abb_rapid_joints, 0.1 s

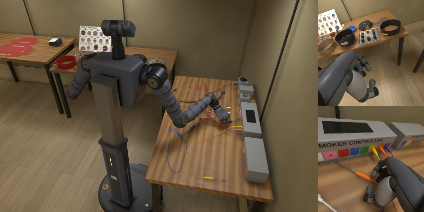R joints 5 23 18 85 -20 -88 107, 424 -594 877, 30 -17 -94, -51 -86 -1, 12, tips 17 27 106, 18 65 108, 6 43 74, -10 40 66, -21 39 59. L joints -11 35 17 128 35 -78 42, 441 350 1024, 14 -31 -94, -91 -42 0, 12, tips 17 -27 107, 17 -66 108, 6 -44 74, -10 -40 66, -21 -39 60. Torso joints 831. Base. Camera -994 -758 2032, 72 35 -60, 43 -90 -1
T_ROB_R: MoveAbsJ [5.2,23.0,17.9,85.5,-19.8,-87.8,107.0], vmax, fine, tool0;
T_ROB_R: g_MoveTo 12.0;
T_ROB_R: Set_thumb [17.0,27.4,106.2];
T_ROB_R: Set_index [17.8,65.4,107.9];
T_ROB_R: Set_middle [6.1,43.4,74.3];
T_ROB_R: Set_ring [-9.7,40.3,66.4];
T_ROB_R: Set_little [-21.2,39.1,59.5];
T_ROB_L: MoveAbsJ [-11.4,35.2,17.0,128.4,35.1,-78.2,41.9], vmax, fine, tool0;
T_ROB_L: g_MoveTo 12.4;
T_ROB_L: Set_thumb [17.0,-27.4,106.6];
T_ROB_L: Set_index [17.3,-66.2,107.6];
T_ROB_L: Set_middle [6.1,-43.6,73.8];
T_ROB_L: Set_ring [-9.6,-40.2,65.8];
T_ROB_L: Set_little [-21.1,-38.7,59.7];
Set_torso [831.2];
Set_base [0.0,0.0,0.0];

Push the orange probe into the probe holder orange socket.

T_ROB_R: MoveAbsJ [5.9,23.4,18.0,83.7,-20.1,-86.8,107.5], vmax, fine, tool0;
T_ROB_R: g_MoveTo 12.2;
T_ROB_R: Set_thumb [17.0,27.3,106.2];
T_ROB_R: Set_index [17.6,64.7,107.4];
T_ROB_R: Set_middle [6.0,43.9,74.2];
T_ROB_R: Set_ring [-9.8,40.6,66.3];
T_ROB_R: Set_little [-20.6,38.6,59.4];
T_ROB_L: MoveAbsJ [-11.3,35.2,16.9,128.4,35.0,-78.3,41.9], vmax, fine, tool0;
T_ROB_L: Set_index [17.3,-65.8,107.6];
T_ROB_L: Set_middle [6.5,-43.9,74.0];
T_ROB_L: Set_ring [-9.7,-40.2,65.8];
T_ROB_L: Set_little [-20.9,-38.7,59.7];
